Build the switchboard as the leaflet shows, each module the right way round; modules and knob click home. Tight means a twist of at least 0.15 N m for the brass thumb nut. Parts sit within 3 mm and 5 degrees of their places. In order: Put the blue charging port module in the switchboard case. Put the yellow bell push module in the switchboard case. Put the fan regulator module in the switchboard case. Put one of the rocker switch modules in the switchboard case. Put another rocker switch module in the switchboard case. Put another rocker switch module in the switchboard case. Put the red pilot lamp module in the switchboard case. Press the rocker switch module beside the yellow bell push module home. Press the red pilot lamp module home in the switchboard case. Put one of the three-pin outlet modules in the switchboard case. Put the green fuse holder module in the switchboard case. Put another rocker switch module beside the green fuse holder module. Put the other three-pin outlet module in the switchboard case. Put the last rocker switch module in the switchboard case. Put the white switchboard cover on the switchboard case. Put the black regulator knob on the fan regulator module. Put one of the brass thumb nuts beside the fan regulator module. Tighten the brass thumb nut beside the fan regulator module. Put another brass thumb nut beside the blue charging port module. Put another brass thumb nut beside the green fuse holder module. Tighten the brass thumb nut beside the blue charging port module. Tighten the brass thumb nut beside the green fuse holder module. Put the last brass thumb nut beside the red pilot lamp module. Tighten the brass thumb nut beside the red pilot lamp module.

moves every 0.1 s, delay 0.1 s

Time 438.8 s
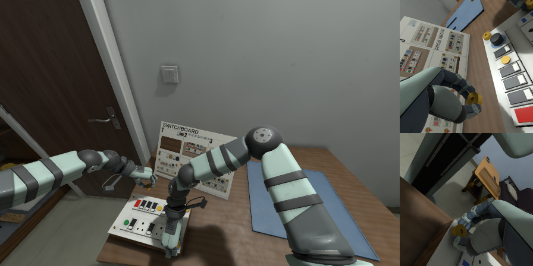C536 R478642288500600500475500403016t514526604i520555605m505555605r492534553e539556316 L442633334500600500404500473017t512476604i520446606m506447605r491464547e398554268

Rt501524490i498487496m499488495r500500498
R501499499500502500500t501526489r500500498
R501499499500513500500m500488495r500500498
R500499498500524500500r500500498
R500499498500531500500e531514506
R500499499500532500500t504526489r500501498
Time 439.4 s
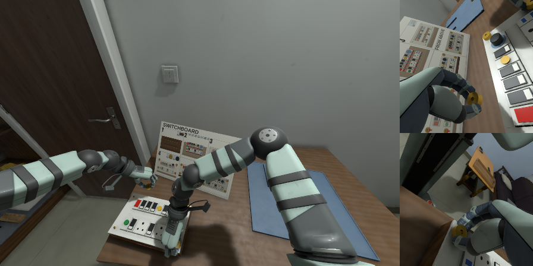C536 R478642287500600500453500411016t510526604i521553605m505555605r492534550e548559318 L442633334500600500404500473017t512476604i520446606m506447605r491464547e398554268

R500499499501532500500
R499499499501532500500t509525489m500486494
R499499499500533500500
R499499500500530500500t514525490r500501499
R498499501500519501500t516525489
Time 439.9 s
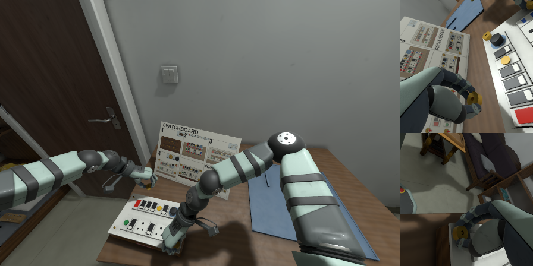C536 R478643287501600500413500451013t503528603i522551604m506556605r492535548e558562319 L442633334500600500404500473017t512476604i520446606m506447605r491464547e398554268

R498499501501508500500t518525489m499485493
hold
R498499501501501500500t515519493i497493497m499488495r500501500
Rt505507499i499498499m499496499r500501500
Rt499500500i500501500m499500500r500499500
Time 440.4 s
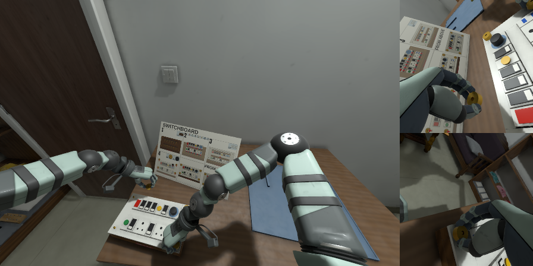C536 R478643287500600500408500461013t503527603i522550604m506556605r492536547e558562318 L442633334500600500404500473017t512476604i520446606m506447605r491464547e398554269

Rt500499500m500501500r500499500
Ri500501500
Rt501500500m501502500
Rt500498500i500502500m500504500
Rt503492500i500507500m500507500r500499502
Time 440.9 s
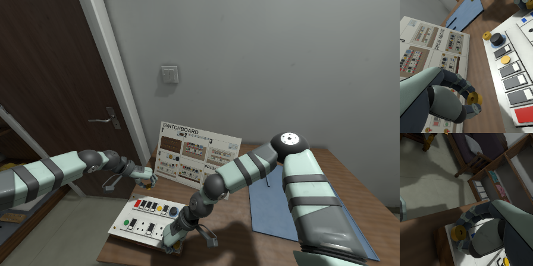C536 R478642287500600500407500462018t503524603i522553605m506558605r492535547e558562318 L442633334500600500404500473017t512476604i520446606m506447605r491464547e398554268

Rt507491500i500509500r500499505
Rt508494501i498507500m499503500r500498505
Rt506498501m499499500r500499505
Rr500500504
Rt502501500
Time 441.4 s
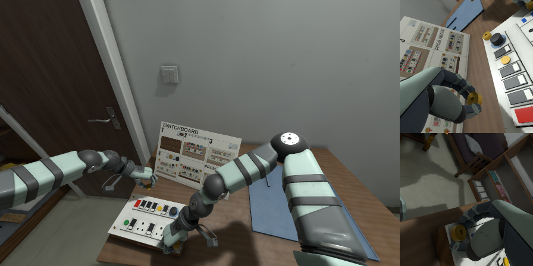C536 R478642287500600500407500462032t511517604i521562605m505562605r492533554e558562318 L442633334500600500404500473017t512476604i520446606m506447605r491464547e398554268

hold
Rt501500500
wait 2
R501499500500486500500e499504501
R501499500500472500500t500501500m500499500
R501500500499465501500t500504500i499497500m500496500
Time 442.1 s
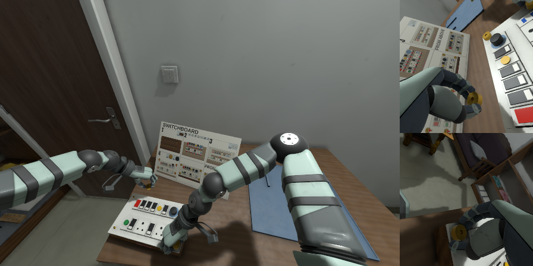C536 R478642288500600500417500445031t512517604i520562605m505561605r492534555e557562319 L442632334500600500404500473017t512476604i520446606m506447605r491464547e398554268

R500500500500468500500
R500499499500480500500t500504500i500497500m500496500
R501499499500492500500t500504500i500497500m500496500
Ri500497500m500496500
Rt500503500i500497500m500496500
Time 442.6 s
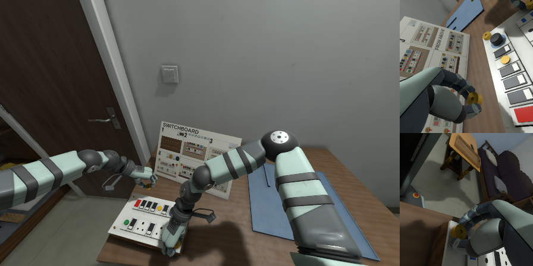C536 R478642288500600500438500422021t512523604i520557605m505556605r492534555e551560318 L442632334500600500404500473017t512476604i520446606m506447605r491464547e398554268

Rt500503500i500497500m500501500
Rt500501501i500502501
Rt501509498i499497499m500495498
Rt502517494i499492498m500490496r500500497
Rt501511496i499494498m500492497
Rt501512496i499493498m500492497
Rt501514495i499492498m500491497r500500498
R501499499500503500500t501516494m500490497r500500498
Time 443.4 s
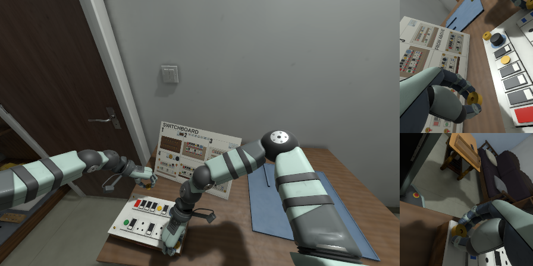C536 R478642288500600500438500422017t513526604i520556605m505555605r492534552e551560318 L442632334500600500404500473017t512476604i520446606m506447605r491464547e398554268

R501499499500514500500t501517494i499491498r500500498
R501499499500527500500r500500498
R501499499500533500500t503517494r500500498
R500499499500533500500e515506500
R500499499501521500500t507518494m499489496r500501498
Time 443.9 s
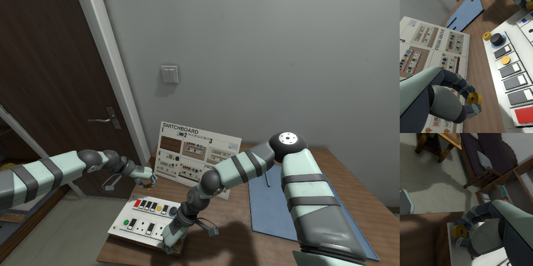C536 R478642288500600500411500455016t508526603i520554605m506555605r492534549e558562318 L442632334500600500404500473017t512476604i520446606m506447605r491464547e398554268

Rt509521492i498491497m499488495
R500499499500501500500t510524490i498490496m499487494
Rt508519493i498492497m500490495
Rt503507499i499498500m500497499
Rt500499500i500501500m500501500
Ri500501500
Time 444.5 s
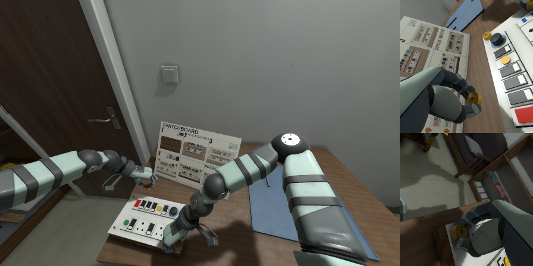C536 R478642288500600500408500462018t507525604i520555605m505555605r492535548e559562318 L442633334500600500404500473017t512476604i520446606m506447605r491464547e398554268

Rt501499500i500501500m500501500
Ri500501500m500501500
Rt501497500i500503500m500503500
Rt502493500i500506500m500505500r500499503
Rt504493500r500499505
Rt504495501i500503501
Rt503499501r500500505
hold
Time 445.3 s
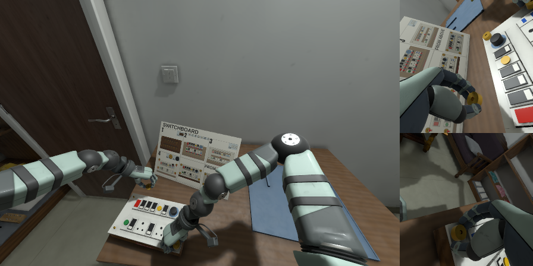C536 R478642288500600500408500462031t511517604i520561605m505561605r492534552e559562318 L442633334500600500404500473017t512476604i520446606m506447605r491464547e398554268

Rt501501500
Rt501500500r500500501
hold
R501499499t501499500i500501500m500501500
R501493499t501498500i500502500m500502500
R501486499
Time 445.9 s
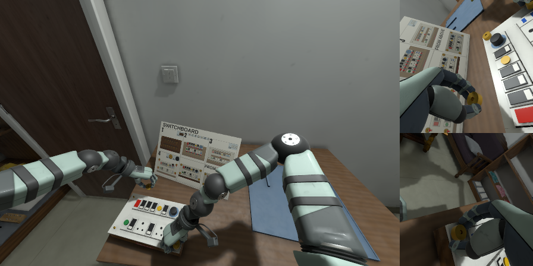C536 R478641288500600500408500462032t512517605i520562606m505562605r492534555e559561318 L442633334500600500404500473017t512476604i520446606m506447605r491464547e398554268

R500479499
R500477499t500499500
R501484499
hold
hold
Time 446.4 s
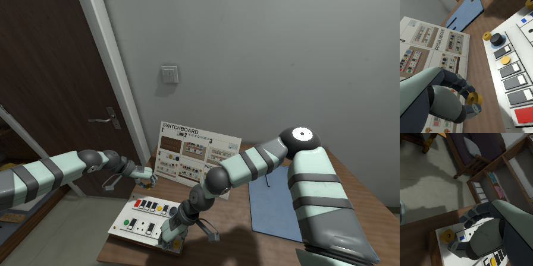C536 R478633288500600500408500462035t513516605i520563606m505563605r492534555e561556316 L442633334500600500404500473017t512476604i520446606m506447605r491464547e398554268

hold
hold
hold
R499499499
hold
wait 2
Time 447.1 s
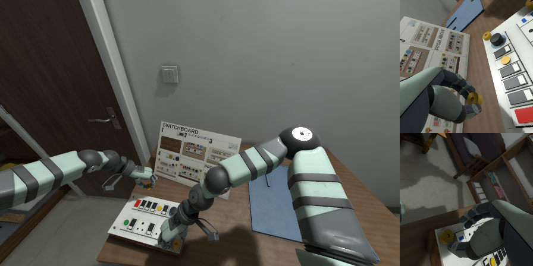C536 R478633288500600500408500462035t513516605i520563606m505563605r492534555e560556316 L442633334500600500404500473017t512476604i520446606m506447605r491464547e398554268

R501500499 B499500500
B490499500
B475497501
B461496501
B455496501
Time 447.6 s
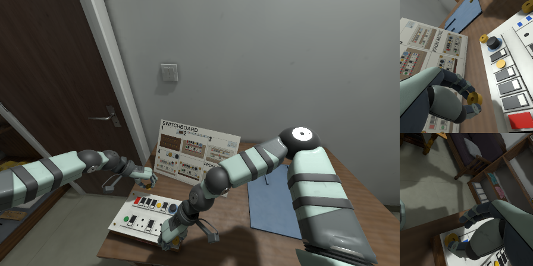C536 R478633286500600499408500462035t513516605i520563606m505563605r492534555e561555314 L442633333500600499404500473017t512476604i520446606m506447605r491464547e399553265

B459496501
B472497501
hold
hold
hold
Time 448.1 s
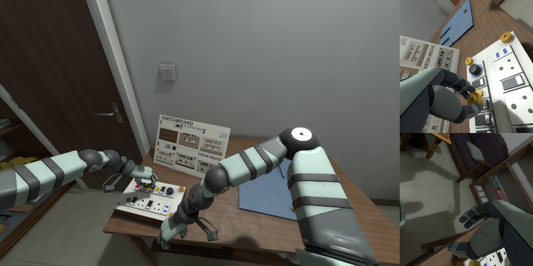C535 R477633289500600500408500462035t513516605i520563606m505563605r492534555e560556317 L441633335500600500404500473017t512476604i520446606m506447605r491464547e398554270

hold
hold
hold
hold
hold
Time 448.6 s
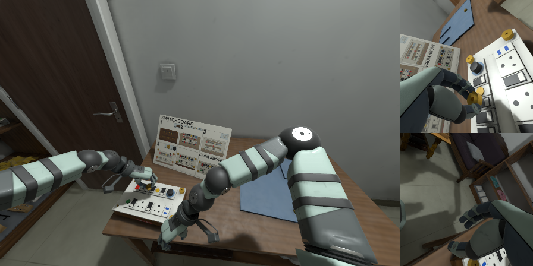C535 R478633288500600500408500462035t513516605i520563606m505563605r492534555e560556317 L442632334500600500404500473017t512476604i520446606m506447605r491464547e398554269

hold
hold
L492499494500492500500
L483499489500482500500
L473499483500473500500
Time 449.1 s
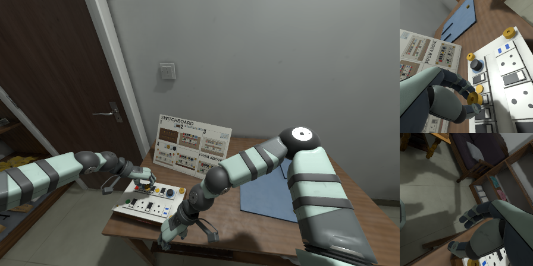C536 R478633287500600500408500462035t513516605i520563606m505563605r492534555e560556316 L438633332500600500408500462017t512476604i520446606m506447605r491464547e394554264

L466499480500466500500t503484495i500508497m499506498
L464499479500463500500
L464499479500463500500
L464501480500463500500
L466504481500465500500e484510468
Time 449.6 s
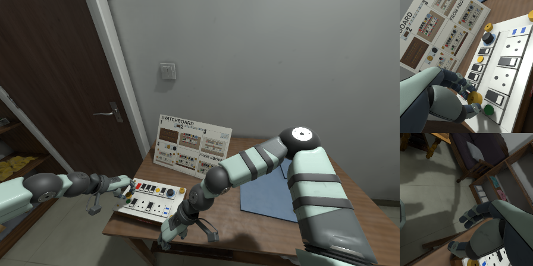C536 R478633288500600500408500462035t513516605i520563606m505563605r492534555e561556316 L420633322500600500450500413016t513475604i521446605m505447605r491464547e381555243

L475510485500474501500e489512480
L485515490500483501500
L493512495
L499504499500498500500
L501499500
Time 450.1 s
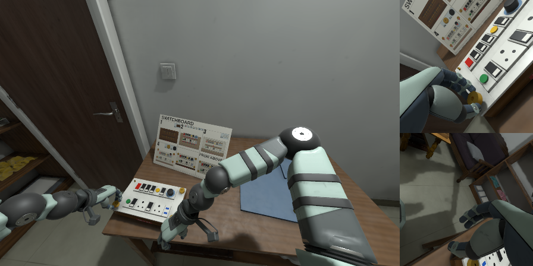C536 R478633288500600500408500462035t513516605i520563606m505563605r492534555e561556316 L412638318500600500476500403016t513475604i521446605m505447605r491464547e378559237

hold
L501499499501500501500
L502501498507500503500
L502503496513500505500
L501504496510500503500
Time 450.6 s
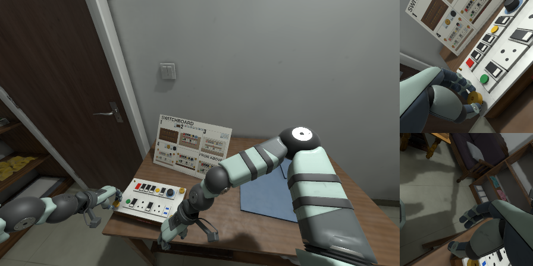C536 R478633288500600500408500462035t513516605i520563606m505563605r492534555e561556316 L412639318496599509476508403016t513475604i521446605m505447605r491464547e376562233

L501504498504500501500
L501503500
L501502500
L501500500
L501499500
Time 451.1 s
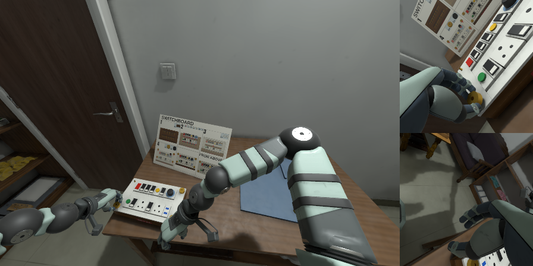C536 R478633288500600500408500462035t513516605i520563606m505563605r492534555e561556316 L412640318495599513476511404016t513475604i521446605m505447605r491464547e376563233

L500499501
L500500502
hold
L501499501498500499500t501485495i498508498
L501500501495500498500
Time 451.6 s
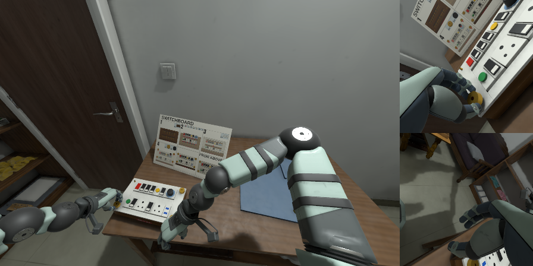C536 R478633288500600500408500462035t513516605i520563606m505563605r492534555e561556316 L411641318496599512476510403016t513475604i521446605m505447605r491464547e376563234

L501500501493500498500
L501501500492500498500
L501501500493500498500
L501501499
L501501499499504499500
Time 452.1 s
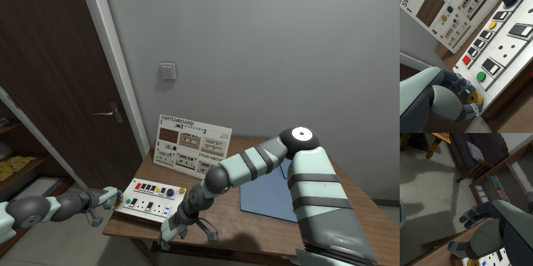C536 R478633288500600500408500462035t513516605i520563606m505563605r492534555e561556316 L411642318499600500476500403016t512475604i521445605m505446606r491464547e378560238

L501500499500522500500
L501500499500541501500
L501500500500551501500
L502500499500554500500
L502499499500554500500
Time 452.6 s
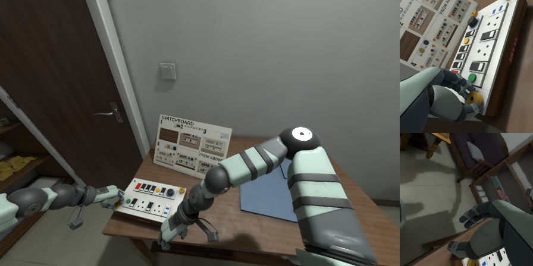C536 R478633288500600500408500462035t513516605i520563606m505563605r492534555e561556317 L411642319500600501420500440016t513475604i521445605m505447605r491464547e381559245

L502499499500555500500
L502499499500555501500t501485495i498509497
L503500498500554501500
L503499498500555501500
L503499498499555500500
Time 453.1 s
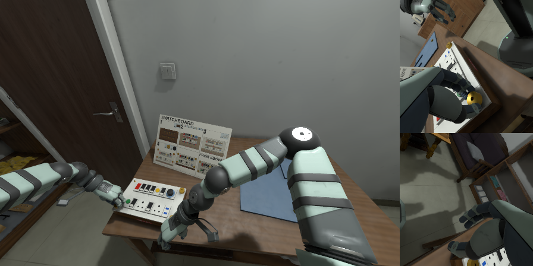C536 R478633288500600500408500462035t513516605i520563606m505563605r492534555e561556316 L412642319500600501406500534016t512475604i520446605m505447605r491464547e399554269

L502499498499554500500
L502499498500555500500
L502499498500554501500e548506525
L502499497500554501500e547509521
L501499497500557501500e554512520
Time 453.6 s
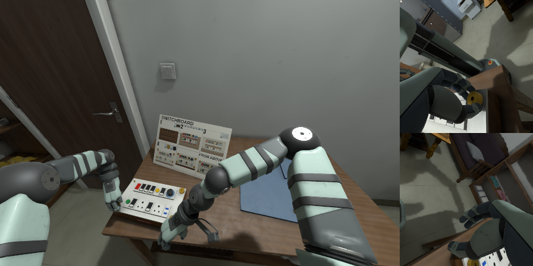C536 R478633287500600500408500462035t513516605i520563606m505563605r492534555e560556316 L412642319500600500473500596016t513476604i520446605m505447605r491464547e424555285

L501499497500554500500
L502499497500534499500
hold
Lt498484494m500504498
hold
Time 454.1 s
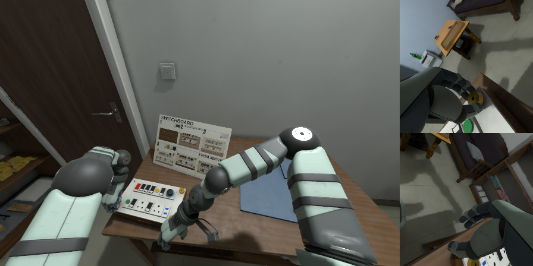C536 R478633287500600500408500462035t513516605i520563606m505563605r492534555e561556316 L412642318501600500524500597016t514476604i520446605m505448605r491464547e442558289

L500499498t498488496i499507498m500503499
L499499501t500496499i500502499m500501499
L498500504500495500500t501500500i500499500m500501500e479510501
L498500503500476500500t501501500m500501500e452513497
L497500501501454500500t501502501i499500500m500501500
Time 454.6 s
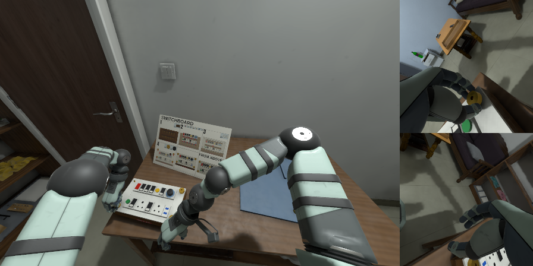C536 R477633288500600500408500462035t513516605i520563606m505563605r492534555e560556317 L411642320500600499512501599019t513476604i521443605m505445606r491464547e433560289

L497498500501441500500t501503500m500501499
L499494499501437500500t501504500i500498500m500500499
L501494499500436499500t500505500i500495500m500496499r500501502
L501496499500437499500i500494499m500496498r500502505
L501497498500436499500r501502506
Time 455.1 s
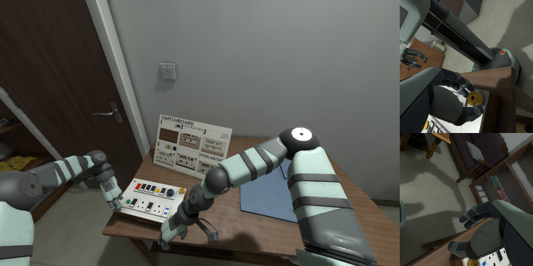C536 R478634288500600500408500462035t513516605i520563606m505563605r492534555e561556316 L411641319500600500417500556029t514481604i520439605m505440605r491465549e407556276

L501498497500437500500t499501500i500499500m501499500r500501505
L502498497500438500500t499501500i500501500r500500504
L502499498500438500500i500502501
L502499499501438499500e479483460
L502499499501439500500
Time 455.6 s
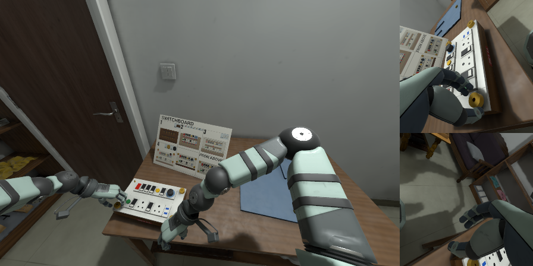C536 R478633288500600500408500462035t513516605i520563606m505563605r492534555e561556316 L412641319500600500414500449031t513482604i520438605m506439605r491466555e393544256

L502501498500439500500
L501504498500438500500t500499500i500502500m500501500
L501503499500440500500t500496500i500506500m500505500
L501501500500443500500e513494514
L501499501501460501500t500496500i500506500m500505500e507502513
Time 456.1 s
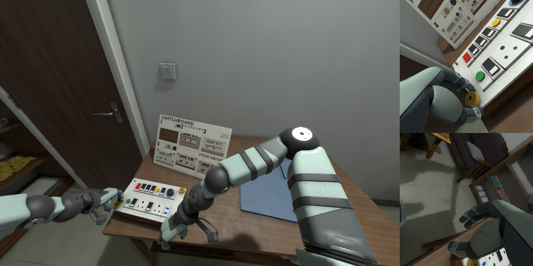C536 R478633288500600500408500462035t513516605i520563606m505563605r492534555e561556316 L412642318500600499504499400025t513480604i520443606m506441606r491466555e395538253

L500499500501481501500t500496500i500501499m500500499
hold
Lt500496501m500498500
L500499499500516500500t500496500e499498496
L500500499500538500500t500497499i499502500m500502500e492501489
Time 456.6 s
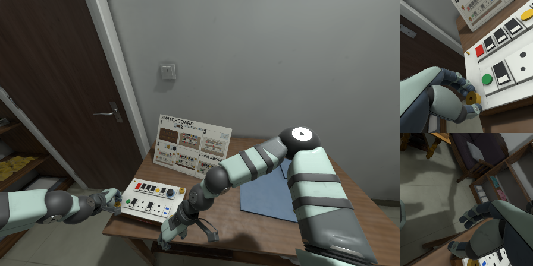C536 R478633288500600500408500462035t513516605i520563606m505563605r492534555e560556316 L412642318500600499513499401021t513476605i521443605m506441605r491466555e395538253

L500499500500553500500t500493497i499505499m499505498r500500498
L499499501501560500500t501489496i499507499m499507498
L499499501501563500500t500487495i499507498m499507497r500500498
L499498502501564500500t499486495m500505498r500500498
L499498502501563500500t498486495i499507498m500506498r500500498
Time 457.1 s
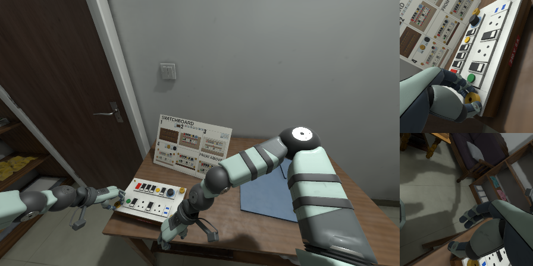C535 R478633288500600500408500462035t513516605i520563606m505563605r492534555e561556317 L412642319500600500421500439016t515473604i520446605m505444604r491466553e393544256

L500498503501562500500r500500498
L500498503501562500500t497486496r500500498
L500498503500563501500r500500498
L501498503500562501500
L502498503500563501500t496488496r500499498
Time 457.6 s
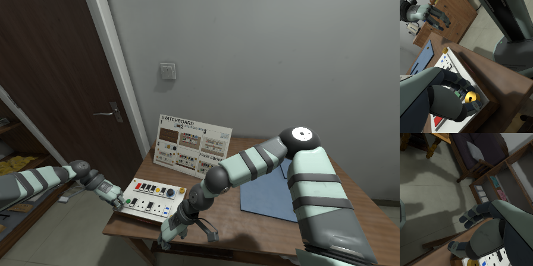C536 R478633288500600500408500462035t513516605i520563606m505563605r492534555e561556316 L411642319500600500410500544015t515472604i520445605m505443605r491466550e405556275

L502499503501563500500
L502499503501563500500
L502498502500561501500i499509498r500499498e550507523
L502499502500556501500
L503499502500549501500t499492497i499506498m500506498r500500499
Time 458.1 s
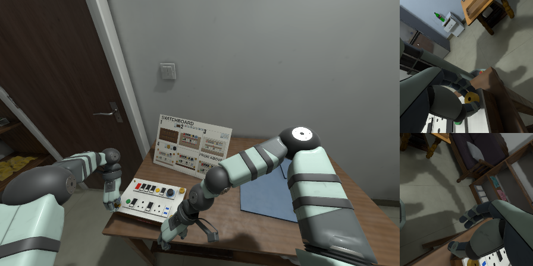C536 R478633288500600500408500462035t513516605i520563606m505563605r492534555e560556316 L411642320500600500498500600015t512472604i520446605m505442605r491464547e428561288

L502498501500530500500t501498499i499501499m500502499r500500501
L502498500t501500500i500499500m500501500r500501501
Lt501501500i500499500m500499500
Lt500501500i500499500
Lt500502500
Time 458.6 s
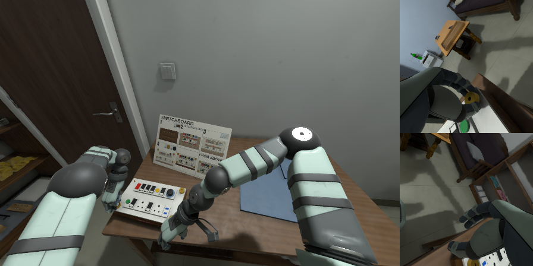C536 R478633288500600500408500462035t513516605i520563606m505563605r492534555e561556316 L411642320501600499524500597019t513473604i521443605m505440605r491465548e437562290

Lt500504500i500497499m500498499
Lt500504500i500496499m500496499
hold
Lt500503500i500498500m500498500r500500501
Lt500504501m500501501r500501504
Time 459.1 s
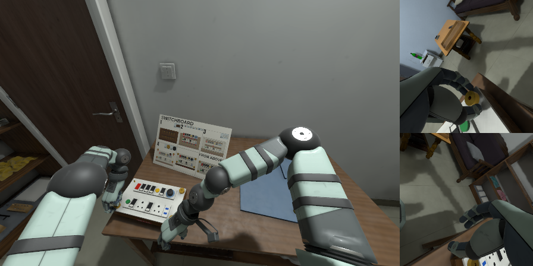C536 R478633288500600500408500462035t513516605i520563606m505563605r492534555e560556316 L411642320501600500524500597027t513477604i521439604m505436605r491465548e437562290

Lt500504501r500501505
Lt500504501i499500501m500503501r500501505
Lm500502500r500500504
hold
hold
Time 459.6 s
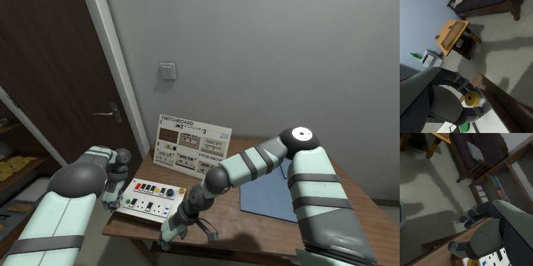C536 R478633288500600500408500462035t513516605i520563606m505563605r492534555e560556316 L411642320501600500524500597031t513482605i520439606m505438605r491466555e437562290

hold
L500500498
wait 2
L500499497500496500500
L500500496501478500500
L501499495501457501500
L500497495501444500500
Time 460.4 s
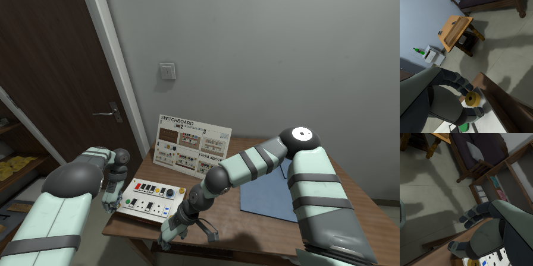C536 R478633287500600500408500462035t513516605i520563606m505563605r492534555e560556316 L411642319500600500503500600031t513482605i520439606m505438605r491466555e426560287

L500494496500440499500
L501494497500439499500
L502497497500438500500
L502499497500439500500
L501499498500439500500
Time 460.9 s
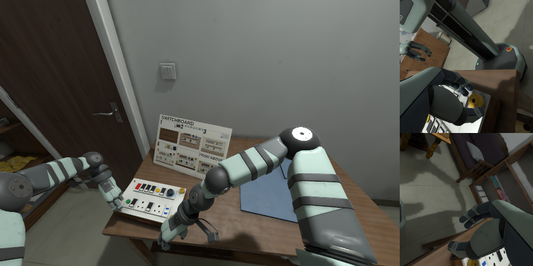C536 R478633287500600500408500462035t513516605i520563606m505563605r492534555e561556316 L412641318499600500412499548031t513482605i520439606m505438605r491466555e404553273

L501499498500439499500
L502499498500439499500
L502499498500439500500
L502499498500438500500
L502502498500438500500
